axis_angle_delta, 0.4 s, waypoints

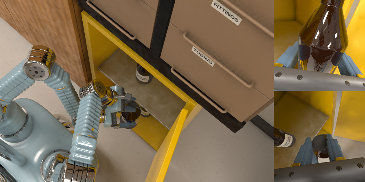R 425 -227 237, 47 -43 -77, -72 -69 -5, 35. L 429 -231 108, 74 -66 -17, -66 -75 1, 84. Camera 67 -477 1509, 30 20 -93, 66 -75 6

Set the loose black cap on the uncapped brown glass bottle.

right position: -0.1 0.0 -0.4; rotation: -0.13 0.37 0.92 8.7; gripper: 0.0
left position: 0.0 0.0 0.1; rotation: 0.72 -0.64 -0.28 0.4; gripper: 7.4
